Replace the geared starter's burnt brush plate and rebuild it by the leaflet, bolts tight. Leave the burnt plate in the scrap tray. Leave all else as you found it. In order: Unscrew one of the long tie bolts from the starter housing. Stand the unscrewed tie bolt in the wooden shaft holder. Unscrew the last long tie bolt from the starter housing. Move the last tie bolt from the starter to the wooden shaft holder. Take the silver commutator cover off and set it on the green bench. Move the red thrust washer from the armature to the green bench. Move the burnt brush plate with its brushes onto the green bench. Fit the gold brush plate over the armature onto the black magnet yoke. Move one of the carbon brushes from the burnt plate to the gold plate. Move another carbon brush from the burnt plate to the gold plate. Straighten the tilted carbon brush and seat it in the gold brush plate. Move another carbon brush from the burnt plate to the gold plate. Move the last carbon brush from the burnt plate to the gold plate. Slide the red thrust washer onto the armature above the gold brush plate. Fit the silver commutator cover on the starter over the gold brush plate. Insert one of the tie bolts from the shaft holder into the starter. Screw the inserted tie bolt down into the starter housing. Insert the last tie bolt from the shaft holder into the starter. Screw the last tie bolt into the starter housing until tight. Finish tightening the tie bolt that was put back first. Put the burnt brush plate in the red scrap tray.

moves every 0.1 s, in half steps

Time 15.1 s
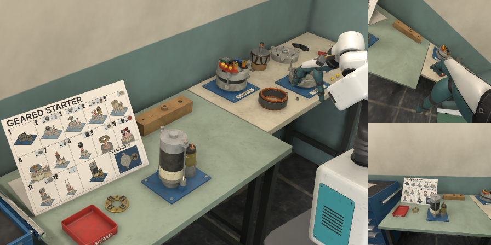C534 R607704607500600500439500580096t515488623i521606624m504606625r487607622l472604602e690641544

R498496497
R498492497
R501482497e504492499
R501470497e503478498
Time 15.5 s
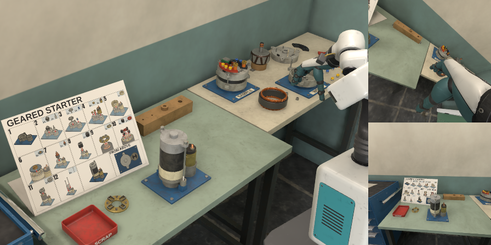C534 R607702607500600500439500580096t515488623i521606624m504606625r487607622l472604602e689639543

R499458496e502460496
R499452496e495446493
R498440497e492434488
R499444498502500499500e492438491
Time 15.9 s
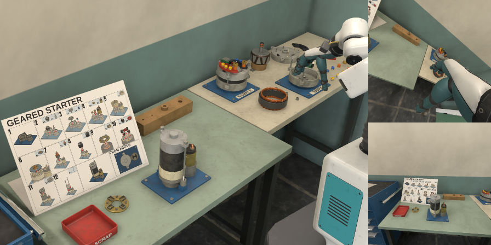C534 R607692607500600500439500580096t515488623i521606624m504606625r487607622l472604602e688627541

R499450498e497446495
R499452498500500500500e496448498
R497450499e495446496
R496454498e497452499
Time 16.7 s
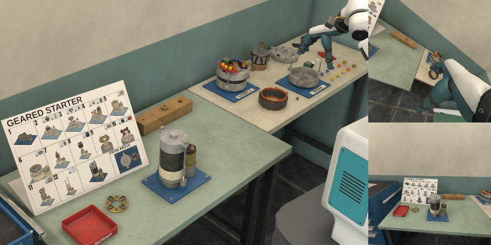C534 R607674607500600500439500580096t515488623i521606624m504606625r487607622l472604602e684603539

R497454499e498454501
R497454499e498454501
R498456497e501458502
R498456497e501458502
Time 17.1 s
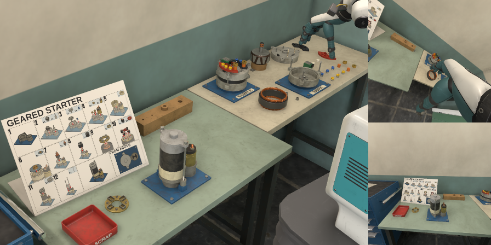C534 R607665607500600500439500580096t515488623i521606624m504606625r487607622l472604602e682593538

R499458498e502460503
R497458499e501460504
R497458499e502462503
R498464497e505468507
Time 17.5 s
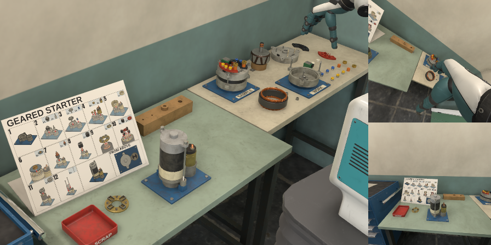C534 R607657607500600500439500580096t515488623i521606624m504606625r487607622l472604602e682584538

R498474497e508478509
R498488497e508492509
hold
hold
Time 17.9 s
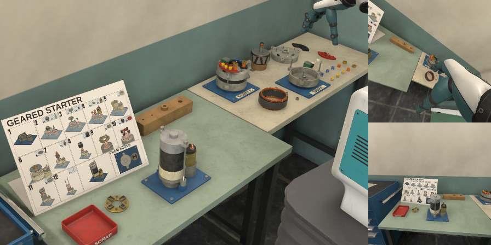C534 R607655607500600500439500580096t515488623i521606624m504606625r487607622l472604602e682580539

R499496498500500500500
hold
hold
B500500501
B499498504
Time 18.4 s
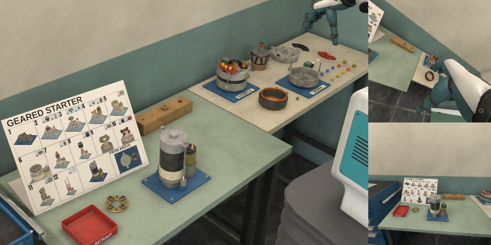C534 R607655607500600500439500579096t515488623i521606624m504606625r487607622l472604602e682580539

B498494510
B497490516
B496486522
B495483528
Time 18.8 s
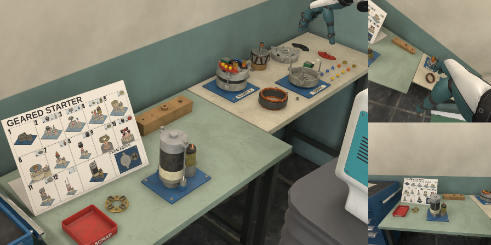C534 R604655608500600500436500577096t515488623i521606624m504606625r487607622l472604602e683581544

B494480534
B494477538
B493474544
B493471548
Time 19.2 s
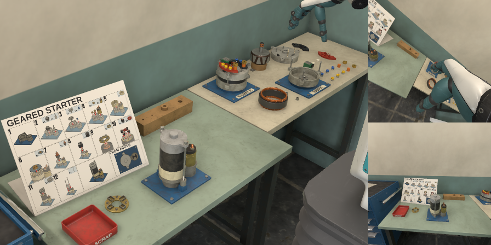C534 R597655610500600500428500569096t515488623i521606624m504606625r487607622l472604602e682580555

B492468554
B491466557
B490464561
B490461565
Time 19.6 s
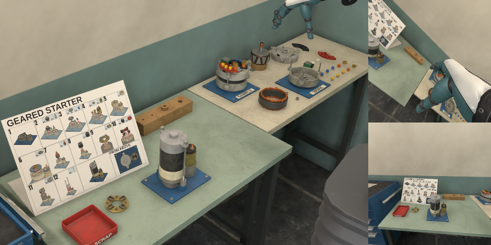C534 R586655613500600500417500556096t515488623i521606624m504606625r487607622l472604602e679580572

B490459567
B490458570
B489456573
B489456573
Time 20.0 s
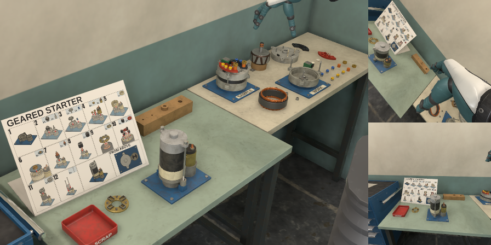C534 R572655613500600500408500538096t515488623i521606624m504606625r487607622l472604602e671580592

B489455575
B489454577
B489454576
B489454576
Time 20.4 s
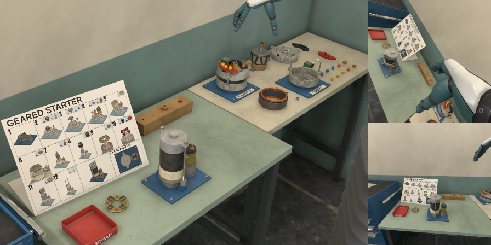C534 R557655609500600500401500517096t515488623i521606624m504606625r487607622l472604602e658580611

B490455575
B490456573
B489457572
B490459568
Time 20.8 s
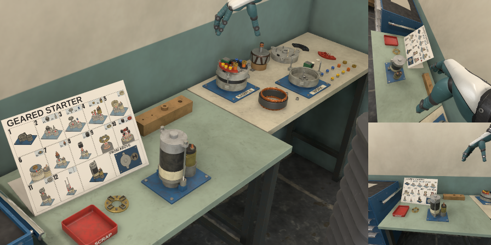C534 R543655603500600500400500495096t515488623i521606624m504606625r487607622l472604602e642580627

B490461566
B490462564
B491464560
B492466557
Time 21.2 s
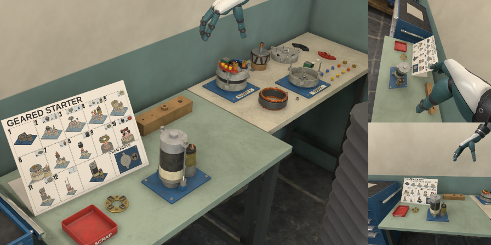C534 R533655595500600500403500476096t515488623i521606624m504606625r487607622l472604602e625580637

B492468553
B492471547
B493475542
B494479537
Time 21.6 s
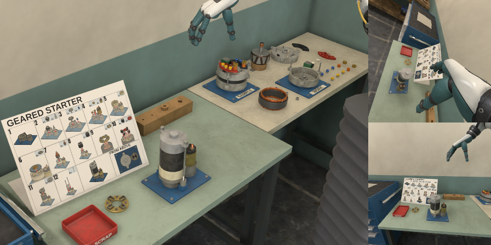C534 R526655589500600500407500463096t515488623i521606624m504606625r487607622l472604602e611580643

B495482532
B495484526
B496488520
B497492514
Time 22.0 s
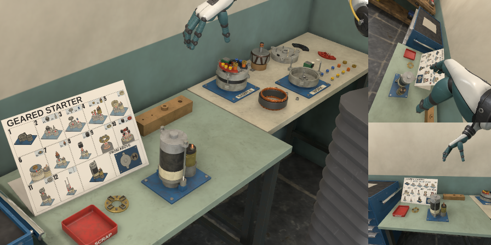C534 R523655584500600500411500455096t515488623i521606624m504606625r487607622l472604602e603580645

B499495508
hold
hold
hold
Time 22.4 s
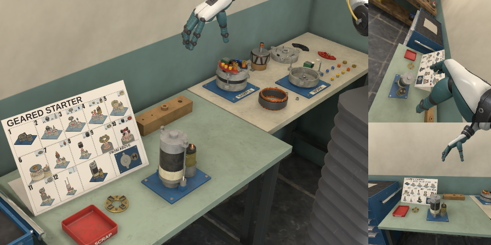C534 R522655583500600500411500454096t515488623i521606624m504606625r487607622l472604602e602580645

hold
hold
hold
B503498506
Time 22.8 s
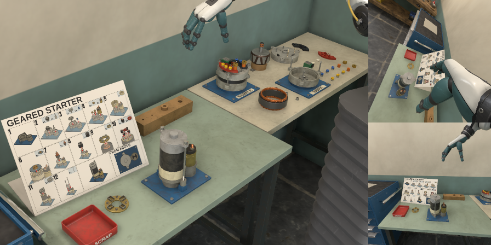C534 R522655583500600500411500454096t515488623i521606624m504606625r487607622l472604602e602580645

B507494517
B510492523
B507494516
hold
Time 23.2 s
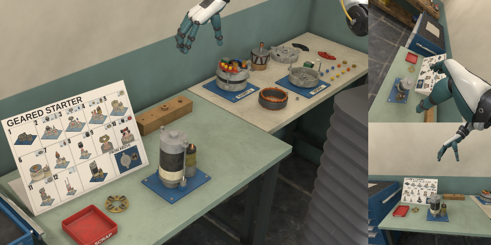C534 R517655577500600500414500450096t515488623i521606624m504606625r487607622l472604602e594580643

hold
hold
hold
hold
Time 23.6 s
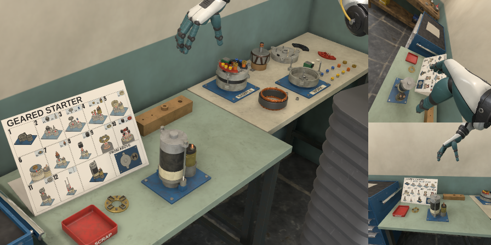C534 R518654577500600500414500450096t515488623i521606624m504606625r487607622l472604602e594580643

hold
hold
hold
hold
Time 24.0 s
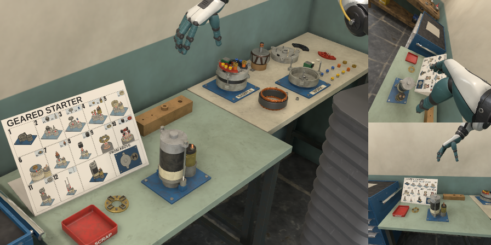C534 R517655577500600500414500450096t515488623i521606624m504606625r487607622l472604602e594580643

hold
hold
hold
R500498500497502499500
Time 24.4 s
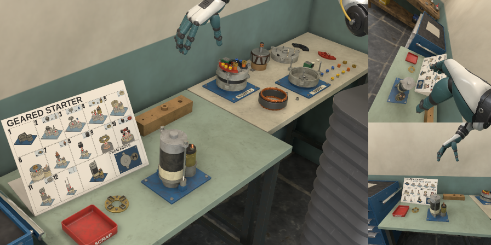C534 R517655577500600500414500450096t515488623i521606624m504606625r487607622l472604602e594580643

R500500500496504498500
R501500502494504499500
R501500502494506499500
R502500503492508498500
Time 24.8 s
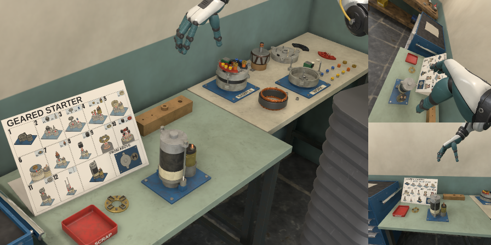C534 R517655577501600496412499452096t515488623i521606624m504606625r487607622l472604602e593583646

R502500503491510497500
R499502503487510495500
R499504503485512496500
R499504503485512496500
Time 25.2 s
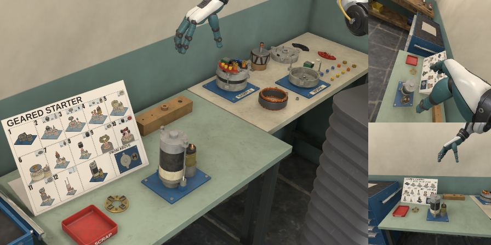C534 R517656578503599487409498459096t515488623i521606624m504606625r487607622l472604602e593590652

R501506502484514494500
R500506500481516494500
R501508497480516492500
R499506496477518491500
